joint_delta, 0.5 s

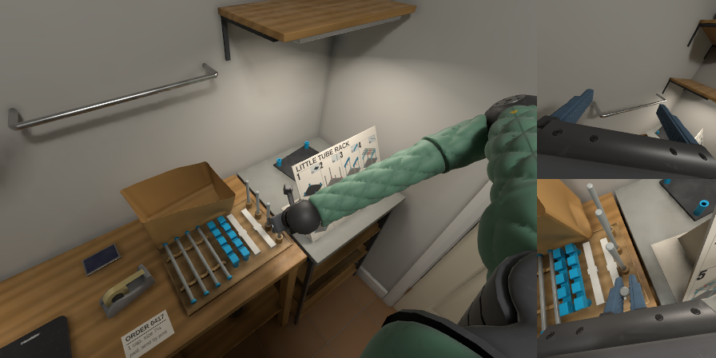R joints 78 60 -121 133 14 -63 95, 579 -244 125, 59 6 -80, 10 -100 0, 11. L joints 58 91 -43 143 34 -32 -110, 620 333 679, 91 -40 -7, -39 -92 6, 110. Torso joints 849. Base. Head -22 45. Camera 135 -29 811, 66 -26 -71, -37 -93 0

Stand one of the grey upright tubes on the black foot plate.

R533513502524535491482489 L500500500500501500500500 B500500500 E501500
